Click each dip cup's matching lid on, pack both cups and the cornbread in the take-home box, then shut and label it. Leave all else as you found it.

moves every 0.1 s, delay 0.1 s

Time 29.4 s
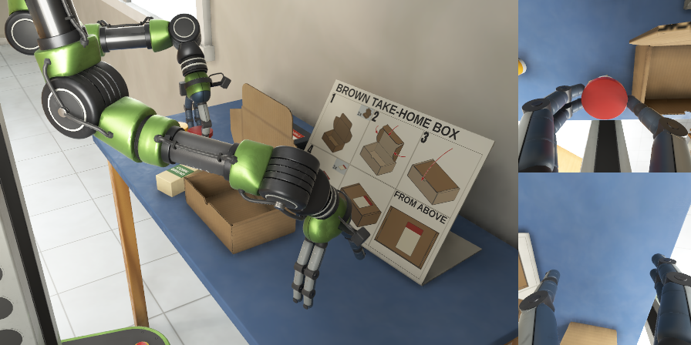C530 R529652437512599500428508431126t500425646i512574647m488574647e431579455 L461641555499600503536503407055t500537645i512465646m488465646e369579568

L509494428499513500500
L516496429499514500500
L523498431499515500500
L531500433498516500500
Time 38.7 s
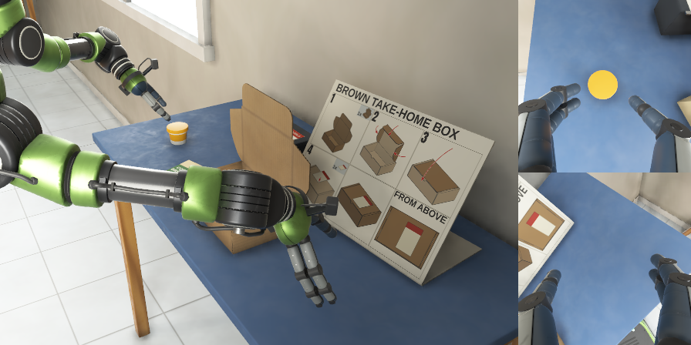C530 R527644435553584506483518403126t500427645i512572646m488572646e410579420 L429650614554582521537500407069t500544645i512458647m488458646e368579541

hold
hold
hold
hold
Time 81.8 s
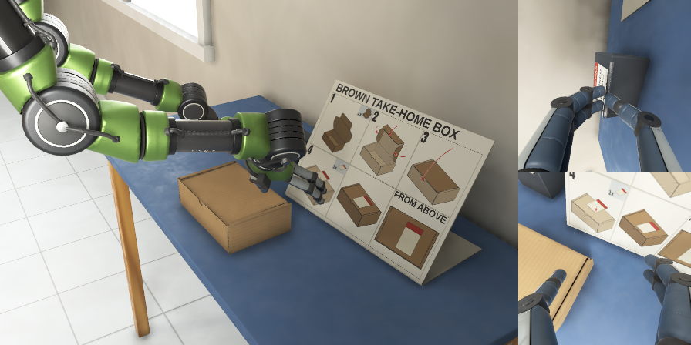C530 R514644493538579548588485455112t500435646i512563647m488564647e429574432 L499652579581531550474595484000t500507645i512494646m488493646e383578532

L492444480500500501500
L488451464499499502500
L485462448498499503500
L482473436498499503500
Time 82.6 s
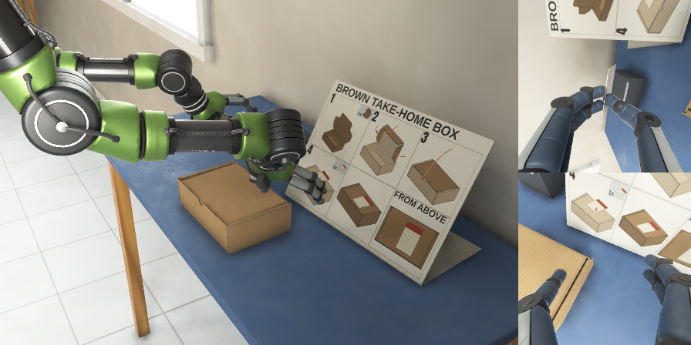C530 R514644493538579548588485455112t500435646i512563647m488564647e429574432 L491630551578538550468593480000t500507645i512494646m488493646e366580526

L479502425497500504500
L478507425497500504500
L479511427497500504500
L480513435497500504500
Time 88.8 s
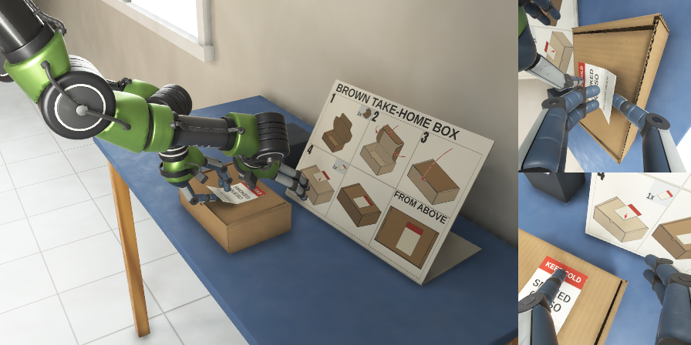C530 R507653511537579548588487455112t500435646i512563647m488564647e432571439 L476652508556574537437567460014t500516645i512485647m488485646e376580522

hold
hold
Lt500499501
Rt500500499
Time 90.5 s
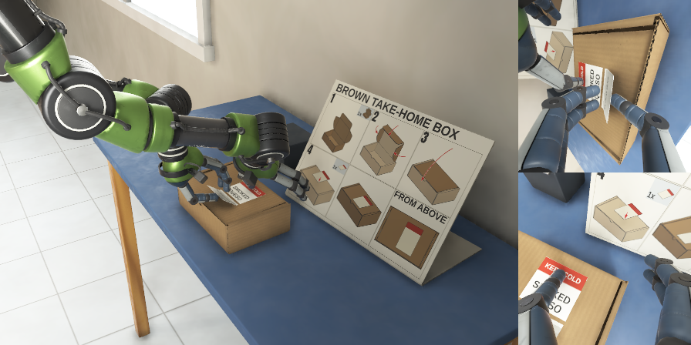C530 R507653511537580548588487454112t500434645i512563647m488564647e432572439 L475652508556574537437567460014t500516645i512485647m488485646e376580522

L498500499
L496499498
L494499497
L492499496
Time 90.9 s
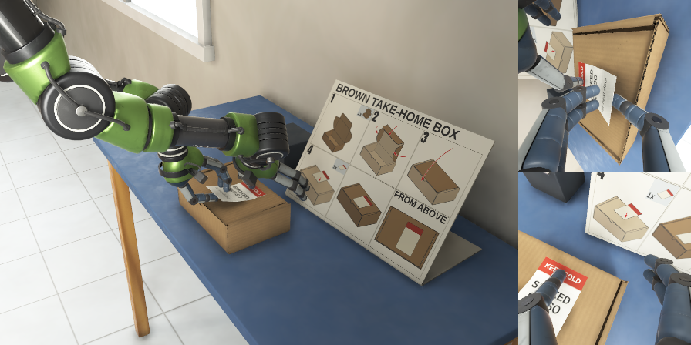C530 R507653511537580548588487454112t500435645i512563647m488564647e431572439 L475652507556574537437567460014t500516645i512485647m488485646e375580522

L492499495
hold
L496499498
hold
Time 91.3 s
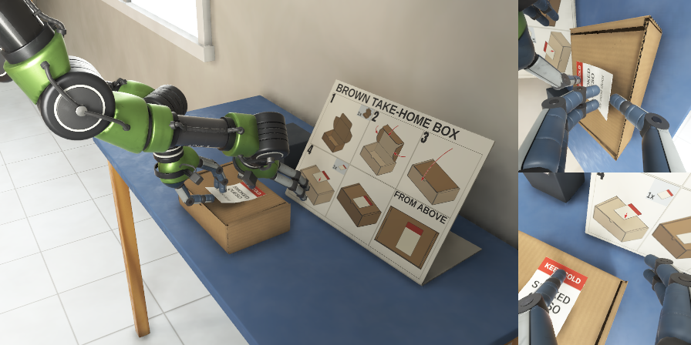C530 R507653511537580548588487454111t500435645i512563647m488564647e431572439 L473652506556574537437567460014t500516645i512485647m488485646e374580523

hold
hold
R496492499 L494499497
R493486496 L489498494
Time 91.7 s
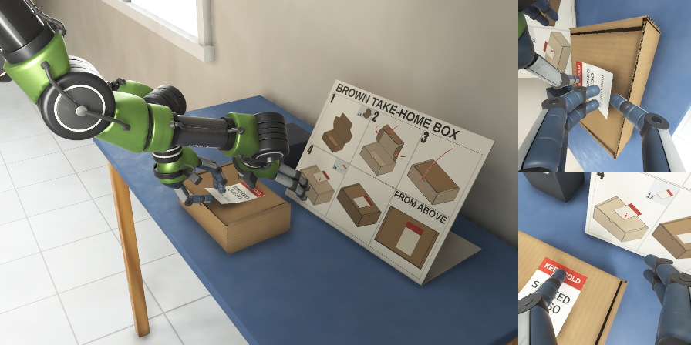C530 R507652511537580548588487454111t500435645i512563647m488564647e431572439 L473652506556574537437567460014t500516645i512485647m488485646e374580523

R483485490 L486497491
R475491484 L485497491
R473500484 L489498493
R479508487
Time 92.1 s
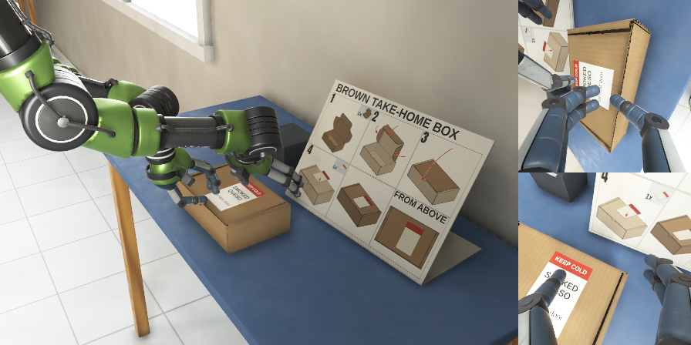C530 R501649507537580548588487454111t500435645i512563647m488564647e423576435 L469651503556574537437567460014t500516645i512485647m488485646e371580523

R487511492
R494510496
R497507499
hold
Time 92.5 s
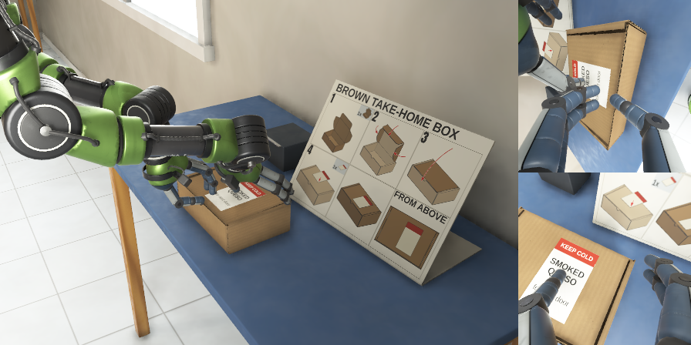C530 R499652505537580548588487454111t500435645i512563647m488564647e421576433 L468651503556574537437567460014t500516645i512485647m488485646e371580524

hold
hold
hold
hold
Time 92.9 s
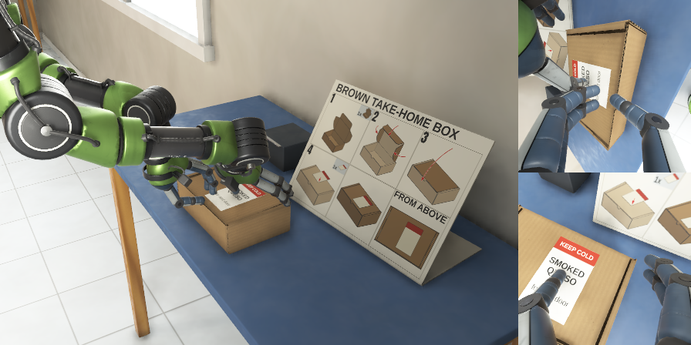C530 R498653505537580548588487454111t500435645i512563647m488564647e421576433 L468651503556574537437567460014t500516645i512485647m488485646e370580524

R499502500499499499500 L493493505t500509500i500491500m500491500
R499504500499499498500 L487487512t500517500i500483500m500482500
R499504500 L477478524499500499500t500522500i500478500m500478500
R498503500 L470472534499501499500i500484500
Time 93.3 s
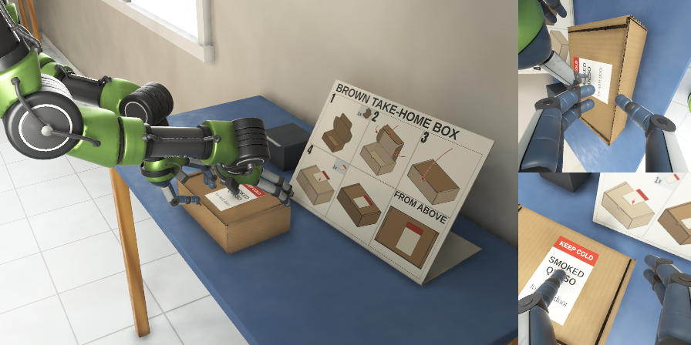C530 R499653505537579548588486455112t500435645i512563647m488564647e421576434 L465648506556574536437567460043t500531646i512471647m488471647e366580525

R496497499 L465470545498501498500
R493491497 L464471552498502498500t500503500
R483489490t500500501 L464472556497503497500
R475491484 L464473558497503497500
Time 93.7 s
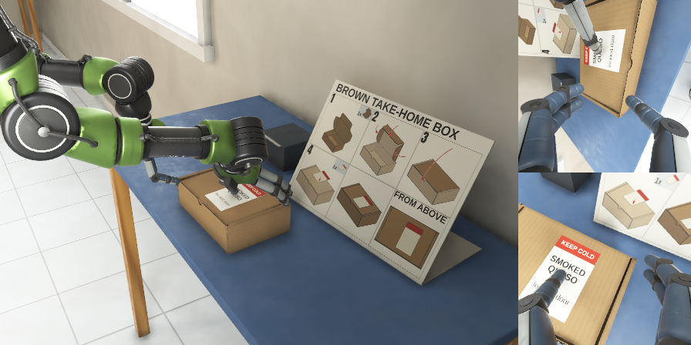C530 R497651505538579548588485455112t500435645i512563647m488564647e418577432 L455640521558574533438567459060t500539645i512463647m488463646e350579530

R473500482499500499500 L465474556497503497500
R478508486 L467476553497503497500
R487511491 L473480545
R494511496 L479485535498502498500
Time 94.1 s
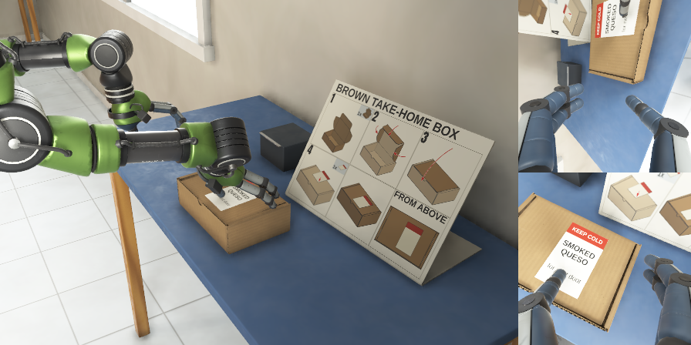C530 R490652500538579547588484455112t500435646i512563647m488564647e411579428 L445632537561574527438567459060t500539645i512462647m488462646e336576525

L488491522
R499506499
hold
Rt500500499
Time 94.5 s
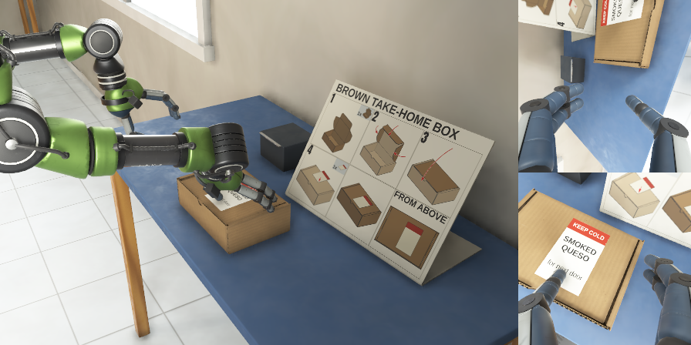C530 R490653500538579548588486455112t500435646i512563647m488564647e411579428 L442630543563574526438567459060t500539645i512462647m488462646e333575521

hold
hold
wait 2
R498495499t500501501 L499499500t500508500i500491500m500491500
R499485497 L499498500t500515500i500485500m500485500
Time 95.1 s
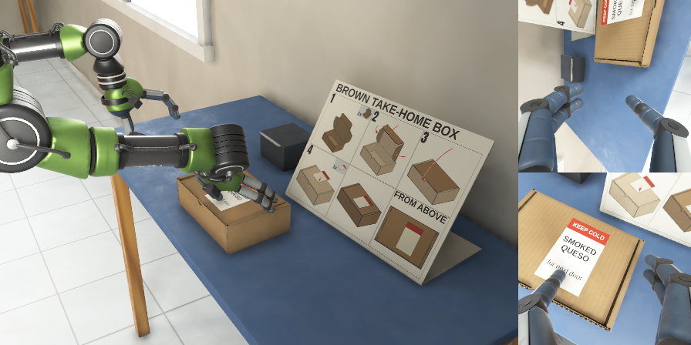C530 R490653500537579548588486455112t500435645i512563647m488564647e411579428 L442630543562574526438567459063t500541646i512461647m488461646e333575521

R504472489499501499500 L499497500i500486500m500486500
R511461480500502500500 L499496500
R518462466500503501500 L498496499
R524467457500504502500t500499500 L499496499
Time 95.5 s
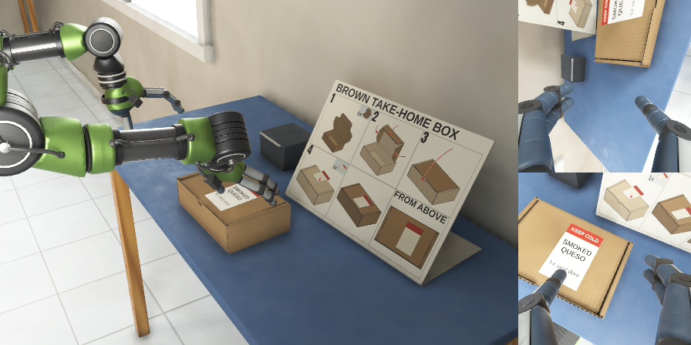C530 R492644495538580547587486453111t500436646i512563647m488564647e409580426 L442629543562574526438567459089t500554646i512448647m488447646e333575521

R529472450500506503500 L499496499
R531475447501506503500 L500496500
R530476447501506503500 L500496500
R528478450500506503500 L499496500
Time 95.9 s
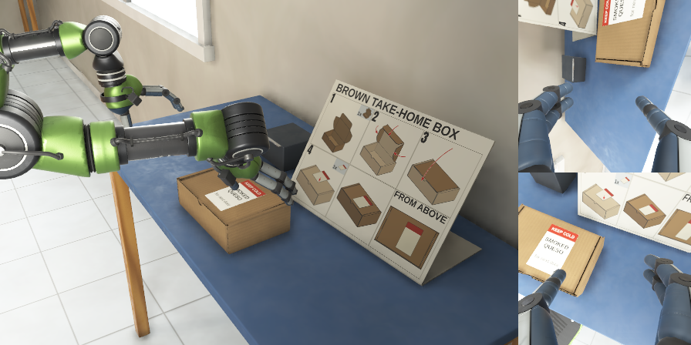C530 R502636480538580545585489448112t500435646i512563647m488564647e412579425 L442628543562574526438567459090t500554645i512447647m488447646e333575521

R523482458 L499496499
R517486468500504502500 L498496499
R510491481
hold
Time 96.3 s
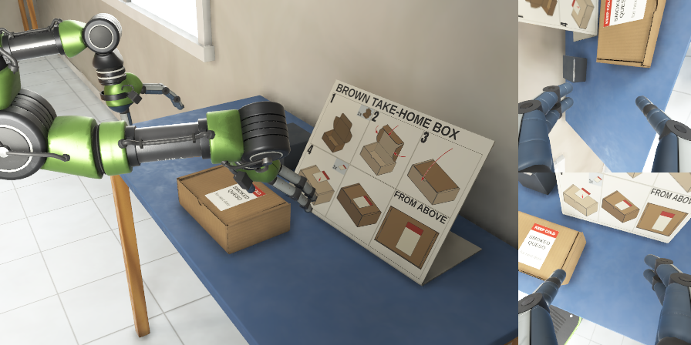C530 R508631468538581544583491445112t500434646i512563647m488564647e416578423 L442627543562574526438567459090t500554645i512447647m488447646e333575521

hold
R500499499
hold
hold
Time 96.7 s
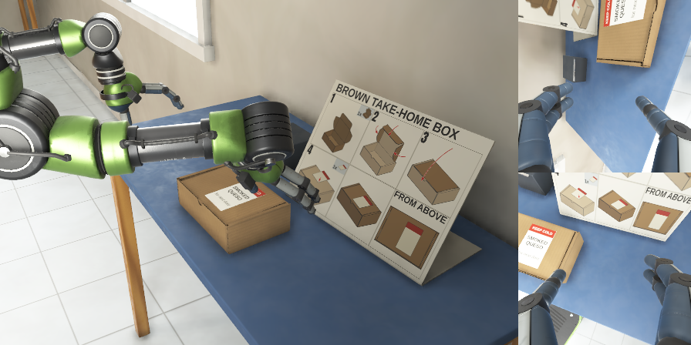C530 R508631467538581544583491444112t500434646i512563647m488564647e416578423 L442627543562574526438567459090t500554645i512447647m488447646e333575521

hold
hold
hold
hold
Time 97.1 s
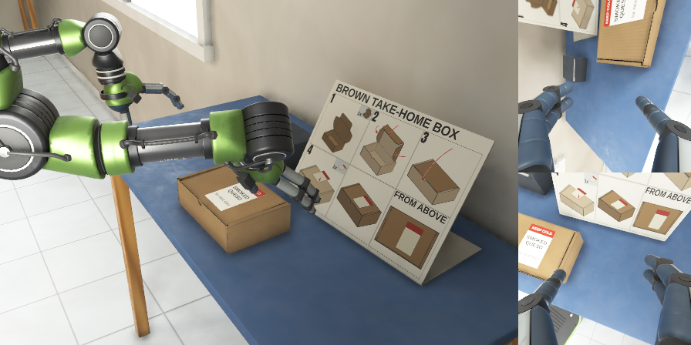C530 R509631467538581544582491444112t500434646i512563647m488564647e416578423 L442627543562574526438567459090t500554645i512447647m488447646e333575521

hold
hold
hold
hold
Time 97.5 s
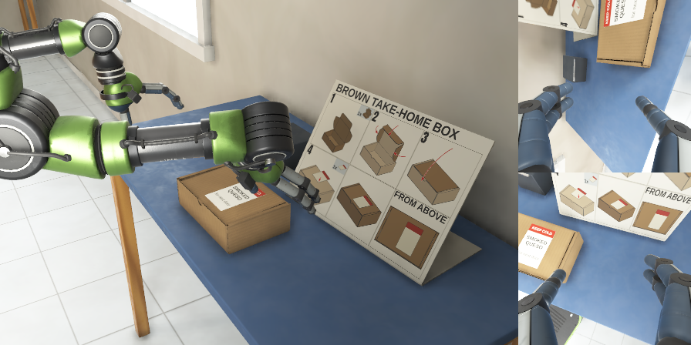C530 R509631467538581544582491444112t500434646i512563647m488564647e416578423 L442627543562574526438567459090t500554645i512447647m488447646e333575521

done
